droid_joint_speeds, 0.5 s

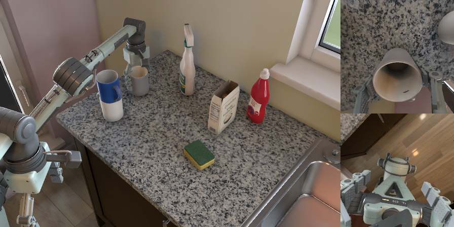R joints 155 14 -100 86 -27 102 -107, 333 29 1142, 0 0 -100, 0 -100 0, 116. L joints 136 26 111 57 32 83 60, 414 706 931, 0 0 -100, -75 -66 0, 74. Torso joints 228. Camera 615 -332 1781, -5 72 -70, 100 7 0

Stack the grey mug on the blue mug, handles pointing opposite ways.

[0.00, 0.00, 0.00, -0.01, 0.00, 0.00, 0.00, 0.00, 0.05, 0.01, -0.06, -0.18, -0.02, 0.19, 0.04, 0.44, 0.000]
